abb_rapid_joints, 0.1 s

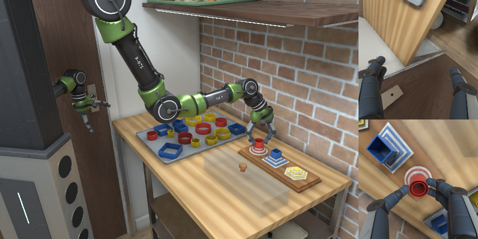R joints 53 16 79 -22 -63 -145, 382 -676 72, -2 1 -100, -11 99 1, 33, tips 0 -26 145, 12 24 147, -12 24 146. L joints -18 -8 112 4 -108 -3, 457 78 100, 53 -27 -80, -76 27 -60, 126, tips 0 75 145, 12 -74 147, -12 -74 147. Torso joints 769. Base. Camera -713 -603 682, 88 21 -43, 21 -98 -4
T_ROB_R: MoveAbsJ [52.6,16.4,79.2,-22.2,-62.7,-144.7], vmax, fine, tool0;
T_ROB_R: g_MoveTo 33.2;
T_ROB_R: Set_thumb [0.0,-26.1,144.9];
T_ROB_R: Set_index [11.5,24.2,146.8];
T_ROB_R: Set_middle [-11.5,24.2,146.5];
T_ROB_L: MoveAbsJ [-17.8,-8.1,112.2,3.7,-107.5,-3.4], vmax, fine, tool0;
T_ROB_L: g_MoveTo 126.1;
T_ROB_L: Set_thumb [0.0,75.2,145.4];
T_ROB_L: Set_index [11.5,-74.1,146.5];
T_ROB_L: Set_middle [-11.5,-74.1,146.5];
Set_torso [768.8];
Set_base [0.0,0.0,0.0];

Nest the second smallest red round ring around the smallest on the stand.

T_ROB_R: MoveAbsJ [52.6,16.3,78.2,-22.5,-61.6,-144.2], vmax, fine, tool0;
T_ROB_R: g_MoveTo 18.7;
T_ROB_R: Set_thumb [0.0,-18.2,142.9];
T_ROB_R: Set_index [11.5,16.5,144.9];
T_ROB_R: Set_middle [-11.5,17.6,144.5];
Set_base [-0.1,-0.3,0.0];
